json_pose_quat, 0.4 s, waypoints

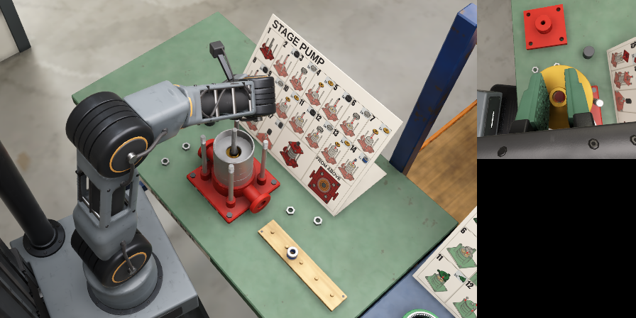R 380 214 281, -16 70 -70, 97 23 1, 20. Base. Camera 45 -479 1254, 27 46 -85, 88 -48 2
{"arm": {"position": [0.380, 0.214, 0.281], "rotation": [0.302, -0.570, -0.723, -0.246], "gripper": 0.020}, "base": [0.000, 0.000, 0.000]}

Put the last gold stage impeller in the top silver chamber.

{"arm": {"position": [0.397, 0.152, 0.275], "rotation": [0.296, -0.579, -0.718, -0.247], "gripper": 0.017}}
